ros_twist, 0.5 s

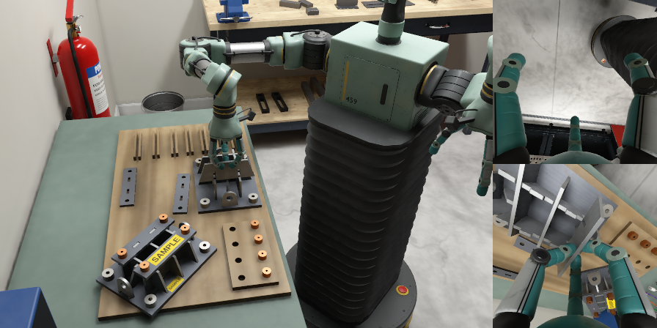R 459 -215 987, 4 3 -100, 64 76 5, 11, tips 0 -6 146, 14 10 147, -14 10 148. L 333 360 1186, 0 0 -100, 0 -100 0, 142, tips 0 82 147, 71 -41 147, -71 -41 147. Base. Camera 1208 510 1753, -61 -53 -60, -65 76 -1

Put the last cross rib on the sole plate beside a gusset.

right_twist: {linear: {x: 0.000, y: -0.001, z: -0.005}, angular: {x: 0.00, y: 0.00, z: 0.00}}
right_gripper: {position: 0.000}
right_thumb: {thumb_x: 0.000, thumb_y: 0.000, thumb_z: 0.000}
right_index: {index_x: 0.000, index_y: 0.000, index_z: 0.000}
right_middle: {middle_x: 0.000, middle_y: 0.000, middle_z: 0.000}
left_twist: {linear: {x: 0.000, y: 0.000, z: 0.000}, angular: {x: 0.00, y: 0.00, z: 0.00}}
left_gripper: {position: 0.142}
left_thumb: {thumb_x: 0.000, thumb_y: 0.000, thumb_z: 0.000}
left_index: {index_x: 0.000, index_y: 0.000, index_z: 0.000}
left_middle: {middle_x: 0.000, middle_y: 0.000, middle_z: 0.000}
cmd_vel: {linear: {x: 0.000, y: 0.000}, angular: {z: 0.000}}
